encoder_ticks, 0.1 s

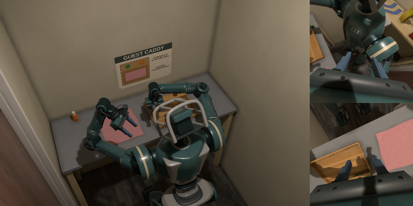R joints 100 17 -81 93 -80 101 -92, 427 -18 167, 0 0 -100, 17 99 0, 59. L joints 82 38 -9 115 -21 115 -11, 185 207 377, -44 -52 -73, -75 66 -2, 60. Torso joints 305. Base. Camera -704 441 1589, 62 -26 -74, -40 -92 -2
3185,2243,1123,3112,1142,3195,999,59,2983,2481,1944,3354,1809,3357,1920,60,305,0,0,2048

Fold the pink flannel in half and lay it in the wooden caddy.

3185,2213,1108,3065,1134,3184,1088,59,2946,2553,1865,3339,1702,3359,1823,60,304,0,0,2048
